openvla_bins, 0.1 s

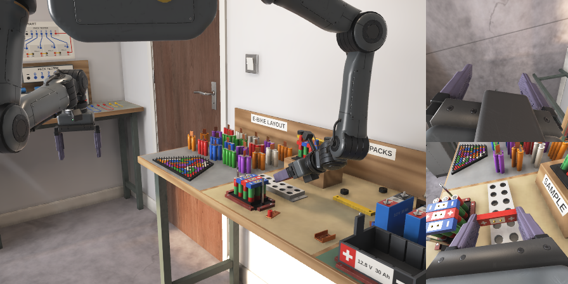R 239 105 1285, -46 33 82, 83 -17 53, 71. L -388 34 1167, 2 96 27, 98 -7 17, 94. Base. Camera 523, -2 -96 -27

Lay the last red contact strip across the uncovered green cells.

120 120 126 113 132 120 169 128 128 128 128 128 128 255 128 128 128
